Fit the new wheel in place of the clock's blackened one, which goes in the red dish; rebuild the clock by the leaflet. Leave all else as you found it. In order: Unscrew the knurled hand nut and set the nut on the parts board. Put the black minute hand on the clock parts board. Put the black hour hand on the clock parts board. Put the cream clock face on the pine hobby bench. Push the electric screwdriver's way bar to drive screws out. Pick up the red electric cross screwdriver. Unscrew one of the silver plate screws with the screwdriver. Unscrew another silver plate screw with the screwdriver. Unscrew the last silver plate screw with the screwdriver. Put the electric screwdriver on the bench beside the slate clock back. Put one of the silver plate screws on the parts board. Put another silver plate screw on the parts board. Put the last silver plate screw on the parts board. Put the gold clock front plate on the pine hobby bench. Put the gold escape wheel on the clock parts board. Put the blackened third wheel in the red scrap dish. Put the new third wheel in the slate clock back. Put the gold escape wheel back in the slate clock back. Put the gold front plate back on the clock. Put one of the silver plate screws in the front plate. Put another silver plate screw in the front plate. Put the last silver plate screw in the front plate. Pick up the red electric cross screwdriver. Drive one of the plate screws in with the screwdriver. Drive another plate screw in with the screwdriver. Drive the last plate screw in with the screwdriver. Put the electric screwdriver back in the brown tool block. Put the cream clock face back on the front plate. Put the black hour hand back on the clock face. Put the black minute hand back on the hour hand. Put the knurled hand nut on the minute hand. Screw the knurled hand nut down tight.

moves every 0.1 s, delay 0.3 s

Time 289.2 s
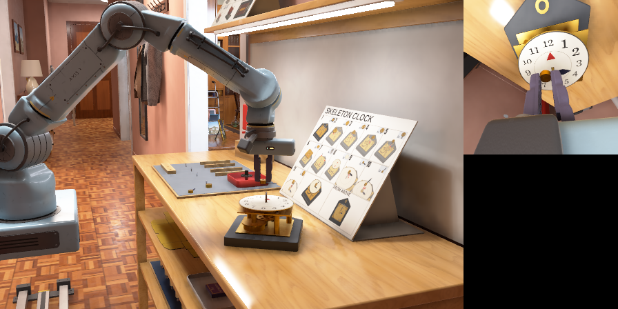C510 R516566515500600500598500479013e443478520

hold
hold
R500503501
R500506502500499500500
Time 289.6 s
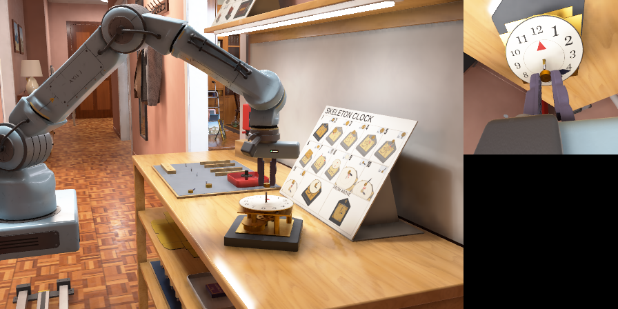C510 R518567511500600500598500480013e444480517

R500507501
R500505500
hold
hold
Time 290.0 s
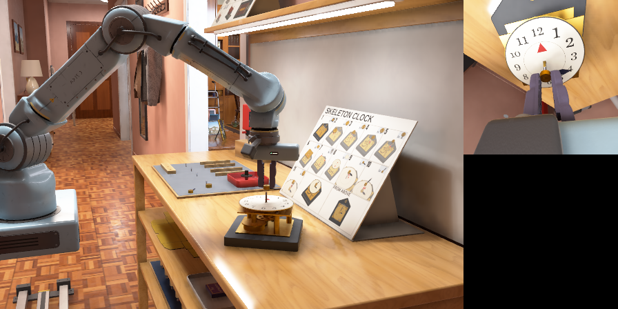C510 R518569512500600500598500480013e444481517

hold
R500502500
R499505500
hold
hold
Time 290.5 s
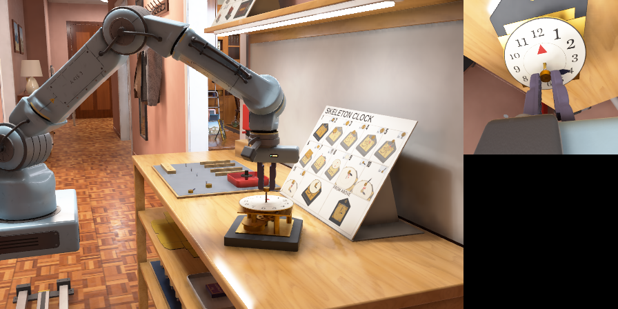C510 R518569512500600500598500480013e445481517

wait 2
R500501500
R501503500
R501505500
R500506500
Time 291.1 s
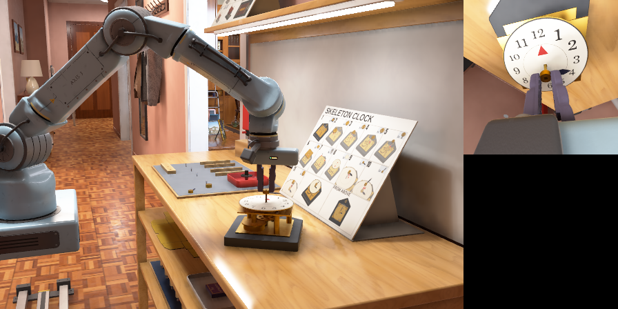C510 R517571512500600500598500480013e445482516

R500505500
R500505501
R500505501
R500505501
